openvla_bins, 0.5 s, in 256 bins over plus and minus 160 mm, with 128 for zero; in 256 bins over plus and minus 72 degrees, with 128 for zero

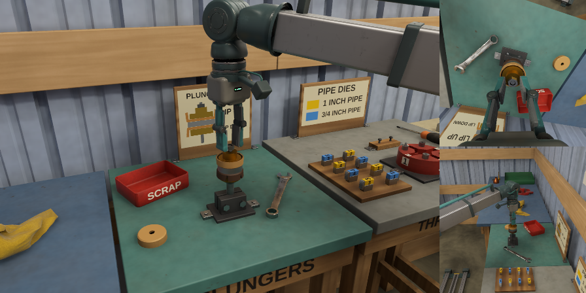R 20 -12 669, 2 92 38, -79 25 -55, 27. Camera 401, -2 -92 -38

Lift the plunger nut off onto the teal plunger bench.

128 128 128 130 222 168 72
